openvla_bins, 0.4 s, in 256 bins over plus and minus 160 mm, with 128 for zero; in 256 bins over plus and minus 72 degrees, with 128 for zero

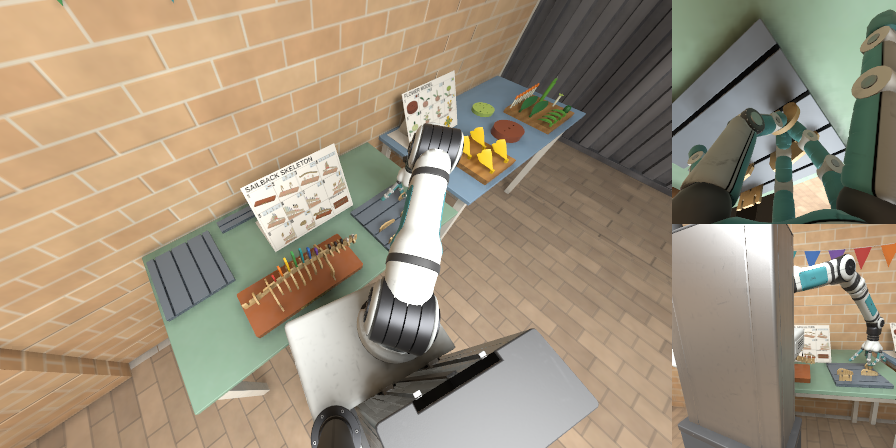R 313 -142 1120, 0 56 83, 62 65 -44, 3, tips 0 -9 146, 105 -34 136, 6 8 147, -7 8 146, -102 -33 139. Base. Camera 913, 0 -56 -83

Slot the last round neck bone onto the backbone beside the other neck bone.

128 124 122 128 128 128 0 128 128 129 124 129 130 128 128 128 128 128 128 128 129 129 128 128 128
